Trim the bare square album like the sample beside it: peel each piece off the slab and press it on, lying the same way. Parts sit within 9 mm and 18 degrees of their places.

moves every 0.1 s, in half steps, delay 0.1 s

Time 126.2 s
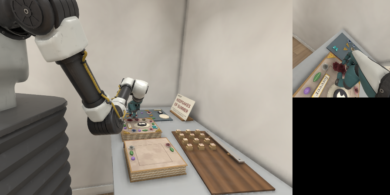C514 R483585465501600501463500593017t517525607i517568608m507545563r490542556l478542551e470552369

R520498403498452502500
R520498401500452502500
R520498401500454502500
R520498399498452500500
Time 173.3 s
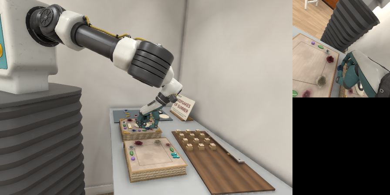C514 R506579405499600500400499498008t518530607i518562608m507545563r490543556l478542551e498504337

B472486438
B478488449
B485492466
B494497485
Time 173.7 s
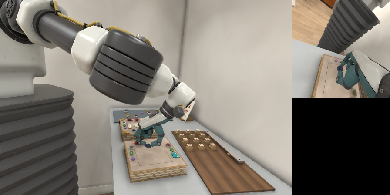C514 R505578373500600501401500514008t518530607i518562608m507545563r490543556l478542551e488506310

hold
hold
hold
hold
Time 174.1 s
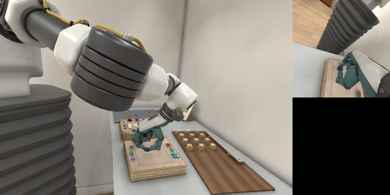C514 R505578372500600500401500516008t518530607i518562608m507545563r490543556l478542551e487506310

hold
hold
hold
hold
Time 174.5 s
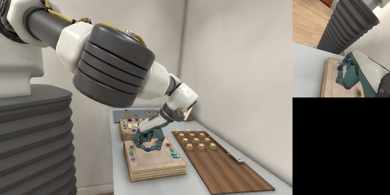C514 R505579371500600501401500516008t518530607i518562608m507545563r490543556l478542551e487505310

hold
hold
R498512502
R500526500
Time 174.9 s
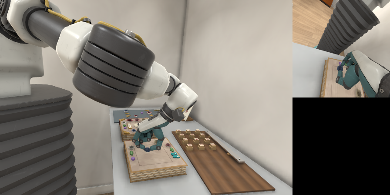C514 R505579371500600500401500516008t518530607i518562608m507545563r490543556l478542551e487505310

R500540500
R500544500
R498532502498500498500
hold
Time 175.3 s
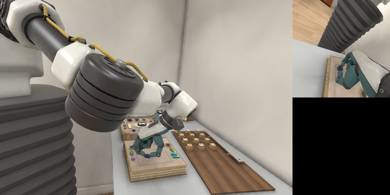C514 R505587371499600501401499516008t518530607i518562608m507545563r490543556l478542551e482519312

hold
R498496502500500500500
hold
R498502502
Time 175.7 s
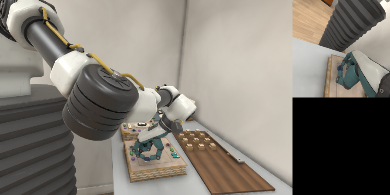C514 R505588371500600500401500516008t518530607i518562608m507545563r490543556l478542551e482519312

R496512500500498500500
R494520500
R494522500
R496518500
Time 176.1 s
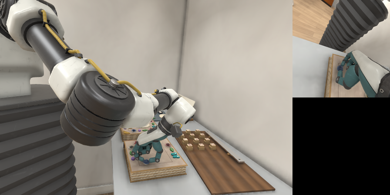C514 R504591371500600500401500515008t518530607i518562608m507545563r490543556l478542551e480522313

R498514500
R500508502t500503499i501496498
Rt500500501i500499500
Rt500497501i500502501
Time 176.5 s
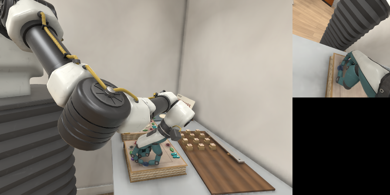C514 R504593371500600500401500515009t518530606i518563608m507545563r490543556l478542551e479526314

R500504500t500495502i499504501
hold
Rt500497500
Ri500502500
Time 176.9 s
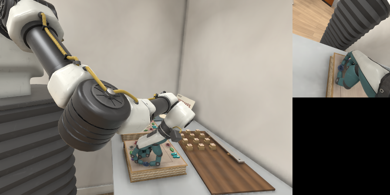C514 R505594371500600500401500515014t517526607i517566608m507545563r490543556l478542551e478526315

Rt500497499i500502500
R498496500i500503501
R498490502
R498484502t500501500i499502501
R498480504m500499503r500499502l500499501
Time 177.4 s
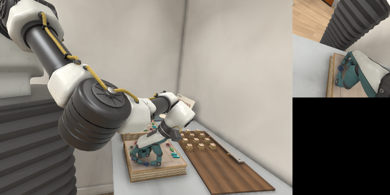C514 R504593371500600500401500515017t517525606i517568609m507545563r490543556l478542551e479525314

R498484504t500502500i500499499m500499506r500497503l501497503
Rm500500507r500498506l501498506
Rm500500506r500499504l501499504
R498496500t500504500i501495500m500500506r500500507l501499506
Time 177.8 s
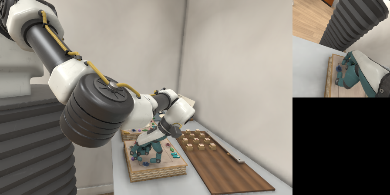C514 R504591371500600500401500515015t518526606i517568608m507544570r490540561l478540556e480524314

Rt500504500
Rt500504500i501495500
Ri500495500l500500501
Rt500502500i500495500
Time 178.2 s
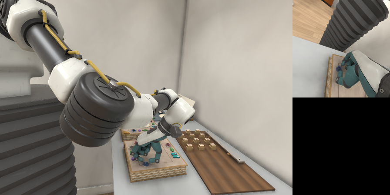C514 R504591371500600500401500515008t518530606i518563608m507544574r490540566l479539560e480523313

Rt500502500i500495500
Rt500503500i501495500
Rt500503500i501495500
Rt500504500i501495500
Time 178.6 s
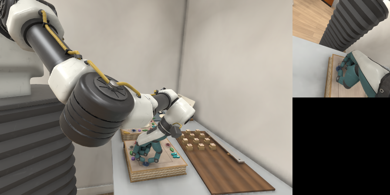C514 R504591371500600500401500515001t518534607i519556608m507544574r490540566l479539560e480523313

Ri500495500
Rt500503500
Rt500503500
R498498502t500503500
R498504502t500504500
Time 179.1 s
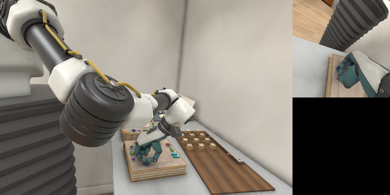C514 R504591371500600500401500515000t518537607i519551608m507544574r490540566l479539560e480523313

R498508502t500505499
R498510502t500501499i500498499
R500510502t501503498i501496498m500500499r500500499l500501499
R500510502t501505497i501494497m500500497r500500497l501500497
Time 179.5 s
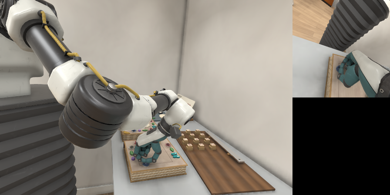C514 R504592371500600500401500515000t517540606i519551607m507544574r490540566l479539560e479524314

Rt501506497
Rm500500497r500500497l501501497
Rm500500497r500500497l501501497
Rm500500497
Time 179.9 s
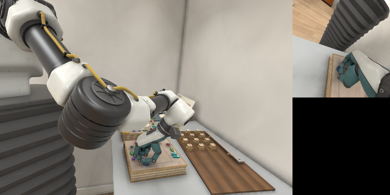C514 R504592371500600500401500515000t518540605i520551606m507544570r490540563l479540556e479525314

R502504500m500500497r500500497l500500498
R502498500m500500497l500500498
R502482500t500502500i500498500m500500498
R500462502t499491506i498511505m499500502r500500502l501500502
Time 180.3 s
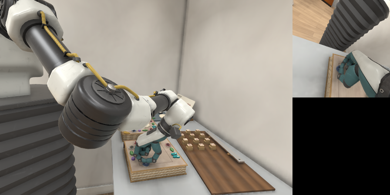C514 R504592371500600500401500515000t518540606i519550607m507544567r490540559l479540554e479525314

R498446502t497479508i496527508r500500504l500499504
R496440502t498474508i496531507m499500507l500499503
R496450500t497481503m500500506
R498466502t499488501r500500502l500500502
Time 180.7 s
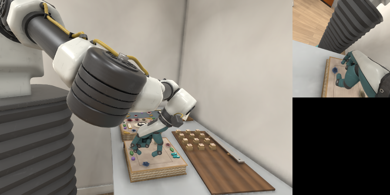C514 R504582371500600500401500515027t515518614i515577615m506544571r490540563l479539557e484513311

R498484502r500500502
Rr500500502
Rr500500502l500500502
hold
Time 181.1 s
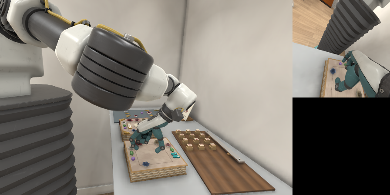C514 R504579371500600500401500515038t515510614i515583615m506544574r490540565l478539559e487507310

hold
hold
hold
R500498502
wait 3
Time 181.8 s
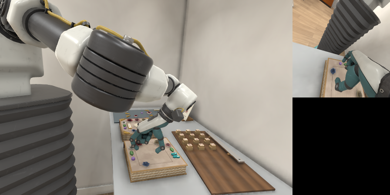C514 R505579371500600500401500515038t515510614i515583615m506544574r490540566l478539560e487507310

B502500503
B507502512
B515504526
B524506540
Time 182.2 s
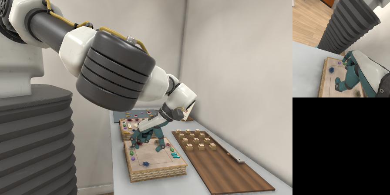C514 R505579375500600500401500513038t515510614i515583615m506544574r490540566l478539560e488507312

B532508553
B537510563
B541512571
B544513576
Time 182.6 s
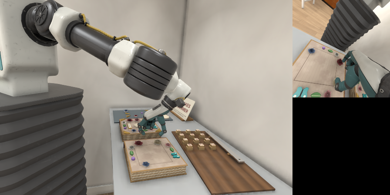C514 R511579413500600500400500494038t515510614i515583615m506544574r490540566l478539560e505508349

B546513579
B545513578
B543513574
B540512569
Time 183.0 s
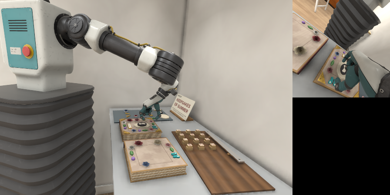C514 R507579458500600500404500472038t515510614i515583615m506544574r490540566l478539560e517507394

B535510561
B528507549
B521505536
B514503523
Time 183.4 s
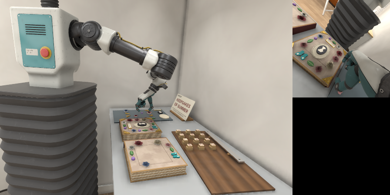C514 R499579487500600499409500458038t515510614i515583615m506544574r490540566l478539560e519507425

hold
hold
hold
hold
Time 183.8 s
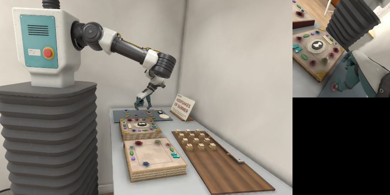C514 R499579490500600500410500457038t515510614i515583615m506544574r490540566l478539560e519506429

hold
hold
hold
hold
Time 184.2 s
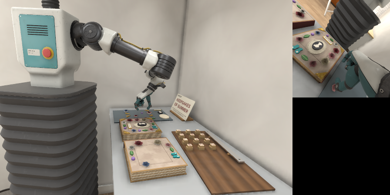C514 R499579490500600500410500457038t515510614i515583615m506544574r490540566l478539560e518507429

hold
hold
R498498506500508500500
R499498516500518500500
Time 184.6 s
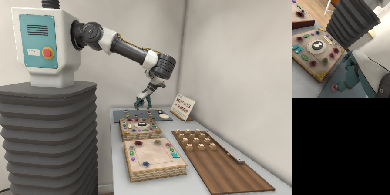C514 R499579490500600500409500458038t515510614i515583615m506544574r490540566l478539560e518507429

R501498530500532500500
R504500542500542500500
R506502550500550500500
R508502552500554500500
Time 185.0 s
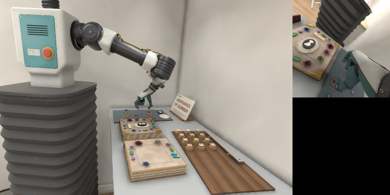C514 R499580496500600500402500480038t515510614i515583615m506544574r490540566l478539560e518508429

R510500552500554500500
R512500554502554500500
R514500553502554498500
R516502553500554498500
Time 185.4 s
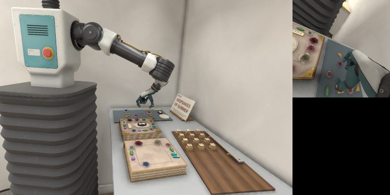C514 R502580507500600500402500518038t515510614i515583615m506544574r490540566l478539560e517511430

R516500553500554500500
R518500551502554500500
R522500551502554500500
R524502551500554498500
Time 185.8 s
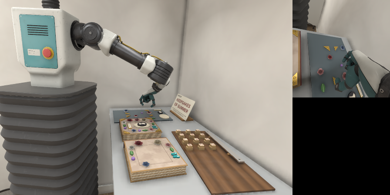C514 R506581517500600500416500553038t515510614i515583615m506544574r490540566l478539560e516514431

R524502549500554498500
R524500547500554498500
R524500545502554500500
R524500543502552500500
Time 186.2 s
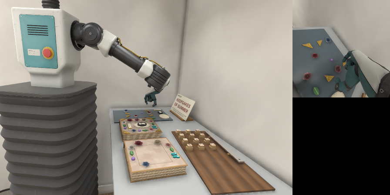C514 R512582527500600499441500581038t515510614i515583615m506544574r490540566l478539560e513520432

R524502541500552498500
R524500539500550498500
R523502537500552498500
R525500535500554498500
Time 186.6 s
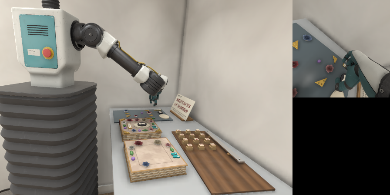C514 R517582536500600500474500596038t515510614i515583615m506544574r490540566l478539560e508528435

R523500533500554500500
R523500531500554500500
R523502531500554498500
R521502529500554498500
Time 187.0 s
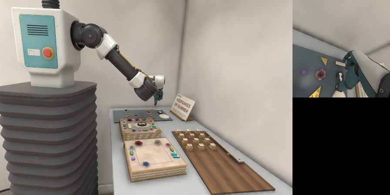C514 R523583543499600500517500599038t515510614i515583615m506544574r490540566l478539560e498538442

R517500527500554498500
R517500525500554498500
R515502523500554498500
R513502522500554498500
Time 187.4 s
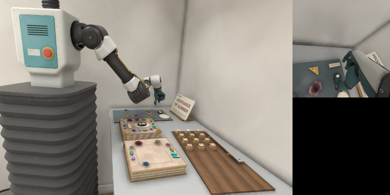C514 R527584548499600500548500588038t515510614i515583615m506544574r490540566l478539560e491543449

R509500518500554500500
R507500518500554500500
R505500516498554498500
R503500516498554498500
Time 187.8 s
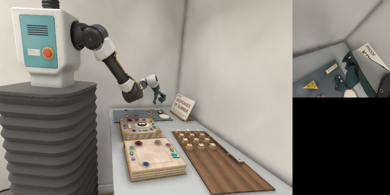C514 R529585553499600500580501560038t515510614i515583615m506544574r490540566l478539560e480546463

R501500516500554498500
R499502514500550500500
R496508508500538500500
R496516504500526500500
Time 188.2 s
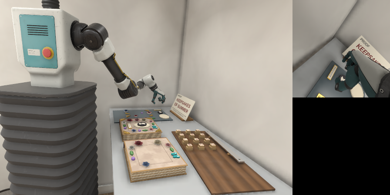C514 R529586556499600500595501532038t515510614i515583615m506544574r490540566l478539560e475544472

R496524500
R498526498
R498522496500500498500
R498516496
